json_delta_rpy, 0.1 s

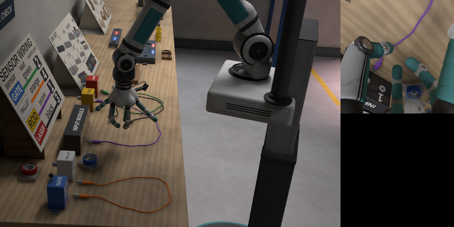R 470 176 96, 2 -8 -100, -6 99 -8, 30, tips 0 -23 146, 111 -36 131, 13 18 146, -14 19 147, -112 -37 129. Base. Camera -67 1551 902, 23 -86 -46, -96 -29 7

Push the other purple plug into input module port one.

{"arm": {"position": {"x": -0.8, "y": 0.7, "z": -1.1}, "rotation": {"roll": 0.2, "pitch": 0.4, "yaw": 0.0}}}
